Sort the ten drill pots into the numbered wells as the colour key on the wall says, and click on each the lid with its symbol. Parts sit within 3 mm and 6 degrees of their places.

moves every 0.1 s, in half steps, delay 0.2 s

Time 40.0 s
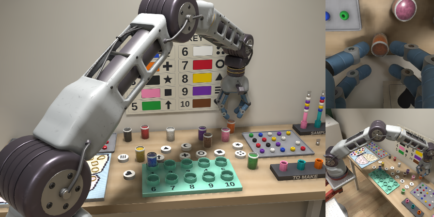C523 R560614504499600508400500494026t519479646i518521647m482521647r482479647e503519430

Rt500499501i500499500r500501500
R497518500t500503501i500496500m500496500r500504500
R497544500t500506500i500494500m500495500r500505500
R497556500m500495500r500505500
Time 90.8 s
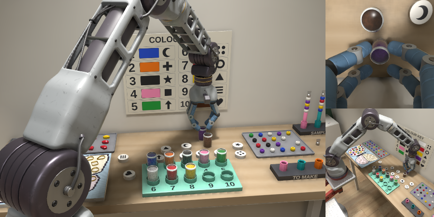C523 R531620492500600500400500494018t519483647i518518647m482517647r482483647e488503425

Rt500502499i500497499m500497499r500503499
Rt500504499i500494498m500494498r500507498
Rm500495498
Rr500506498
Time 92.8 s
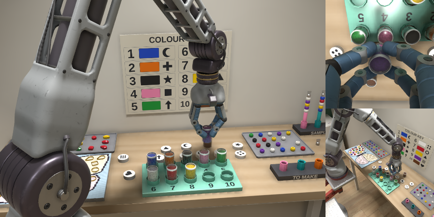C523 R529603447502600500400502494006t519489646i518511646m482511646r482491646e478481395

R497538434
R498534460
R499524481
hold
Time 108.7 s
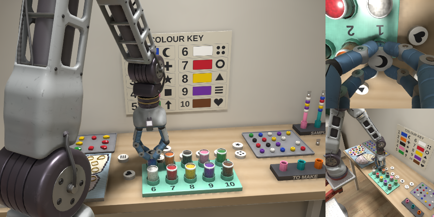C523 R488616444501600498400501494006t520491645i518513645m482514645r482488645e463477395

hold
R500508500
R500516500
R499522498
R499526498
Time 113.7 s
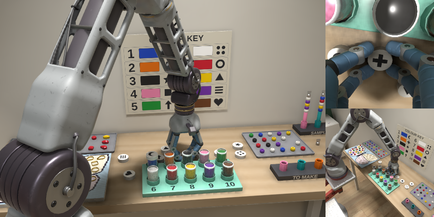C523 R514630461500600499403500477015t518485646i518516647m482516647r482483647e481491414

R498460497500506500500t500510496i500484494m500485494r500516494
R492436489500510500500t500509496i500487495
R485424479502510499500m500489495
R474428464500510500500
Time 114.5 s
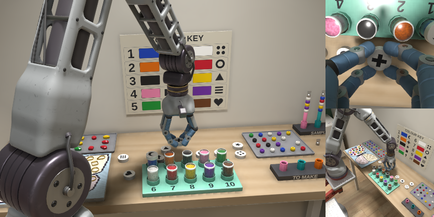C523 R507611453501600500401501487010t519487645i518513645m482512645r482487646e472481399

R477508472498506501500
R488508487500504500500
R497502495500502500500
hold
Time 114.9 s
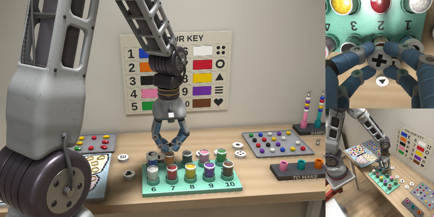C523 R501611445500600500400500493010t519487645i518513645m482512645r482487646e467477392

hold
R500508500499500498500t499510496i501484494m501487495r501517493
R498516501498500497500t499512495i501482492m501484493r501519491
R498520501t499513494i501481491r501520490
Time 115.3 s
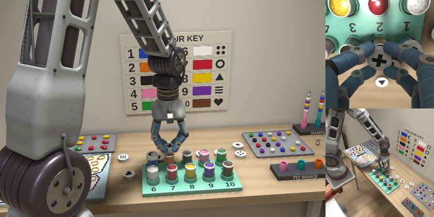C523 R501611445500600500400500494010t519487645i518513645m482512645r482487646e467477392

R500518500i501481491m501483493r501520491
R500518500t499511495m500482492r500519491
R500518500
hold
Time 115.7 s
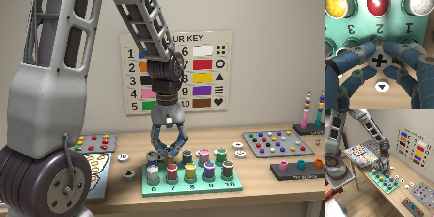C523 R501615445501600499400501494008t519488645i518512645m482512645r482487645e468478395

hold
R500500500
hold
R500502500
R500510500
R499518498
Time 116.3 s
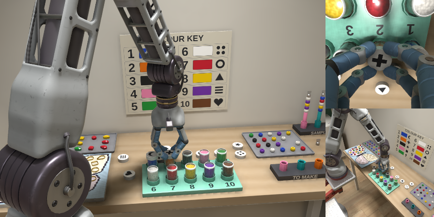C523 R501617445501600499400501494008t519488645i518512645m482512645r482487645e469479396

R499522498
R499526498
R499524498
hold
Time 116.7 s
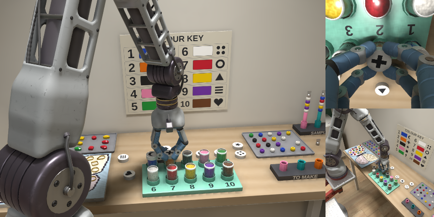C523 R501618445502600500400502494007t520488645i518511644m482511644r482488645e469479397

hold
R499508498t499505498i500490497m500492497r500510497
R500498500t499500500i500499500m500499500r500501500
R500498500t500499500i500501500m500501500r500500499
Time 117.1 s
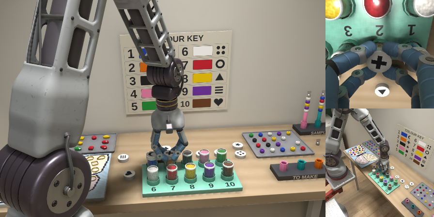C523 R501618445502600500400502494007t520489644i518511644m482511644r482488644e469479397

Rr500500499
R500500500t500500499i500500499m500500499r500500499
R500498500t499499500i500501500m500501500
Rt499495500i500505500m500505500r500496500
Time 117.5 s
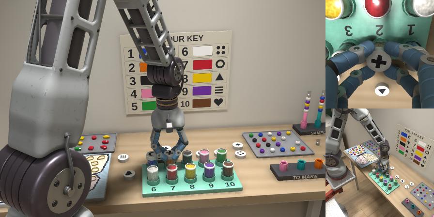C523 R501618445501600499400501494010t520487645i518513645m482513644r482485645e469479397

Rt498491501i500509501m500509501r500493501
Rt498489502i500510502m500511502r500491502
Rt499493501m500508502
R502498499
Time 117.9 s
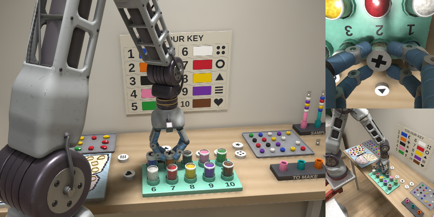C523 R501617445501600499400501494022t519481645i518519645m482518645r482481645e469479397

R503484500t500497500i500503500m500503501r500497500
R508466504500498500500
R529446516i500502500m500502500r500498500
R555436529500496500500
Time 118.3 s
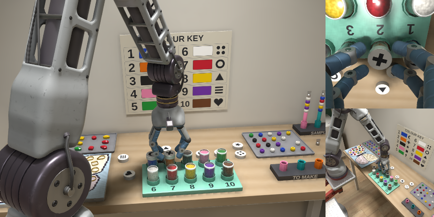C523 R501615445501600499400501494035t518474646i518525646m482525647r482475647e469479396

R580452543500496500500
R593480551500496500500
R600508554500496500500
R599520552
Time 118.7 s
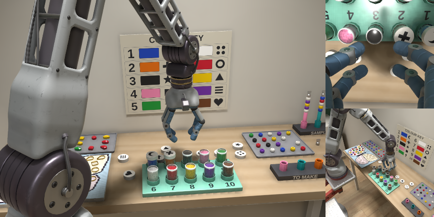C523 R514605452501600500400501491037t518473646i518526646m482526646r482474647e470478394

R599530552500496500500
R596534552
R596540552500496500500
R592544550
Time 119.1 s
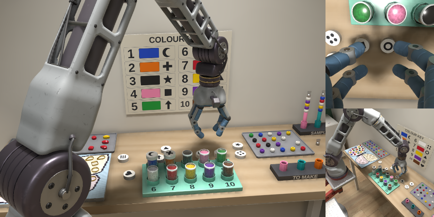C523 R535609463500600499401500488037t518473646i518526646m482526646r482474647e483487405

R584546546502496499500
R572542539
R555534529502498499500
R537526520
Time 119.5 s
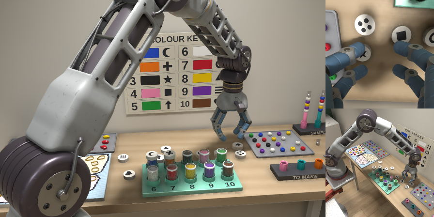C523 R553618472500600499401500486037t518473646i518526646m482526646r482474647e497501415

R520514510502498499500
hold
hold
hold
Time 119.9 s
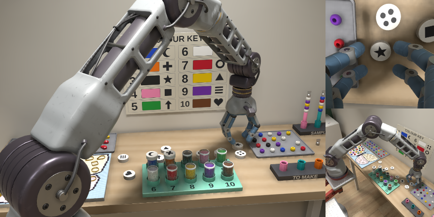C523 R560623476500600500401500485037t518473646i518526646m482526646r482474647e503509419

R497518500t500501500i500498500m500499500r500502500
R496536501t500504500i500495500m500495500r500505500
R497540502
R500526500t500504500i500495500m500495500r500505500
R500512500t500504500i500495500m500495500r500505500
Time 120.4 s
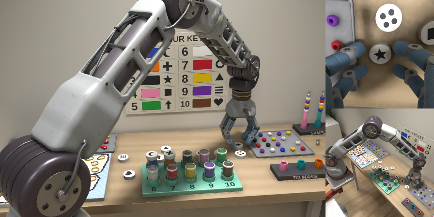C523 R559627476500600500401500485034t518474646i518525646m482525646r482475647e504510420

Rt500504500i500495500m500495500r500505500
R500502500t500504500i500495500m500495500r500505500
Rt500504500i500495500m500495500r500505500
Rt500504500i500495500m500495500r500505500
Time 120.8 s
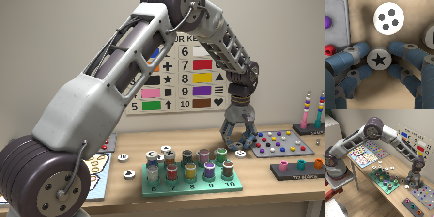C523 R559630476500600500401500485024t518480646i518519646m482519646r482481647e505512421

Rt500504500i500495500m500495500r500505500
Rt500499500i500499499m500499499r500502499
Rt500504498i500493497m500493497r500508496
R500500500t500508497i500487495m500487495r500514494
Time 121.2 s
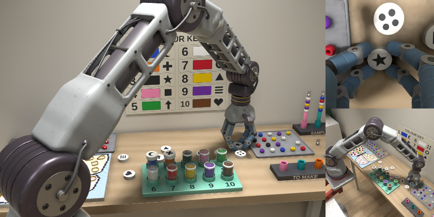C523 R559630476500600500401500485017t518484646i518516647m482515647r482485647e505512421

R496478498500502500500t500511496i500484494m500484494r500516493
R490454493m500486494
R470434479500502500500m500488495
R448430466500504500500
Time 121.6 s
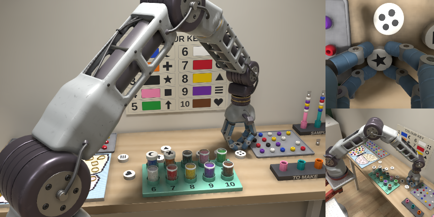C523 R559630476500600500401500485013t519485646i518514646m482512646r482487646e504511420

R430436454500504500500
R422454445500504500500
R415468443500504500500
R413478440
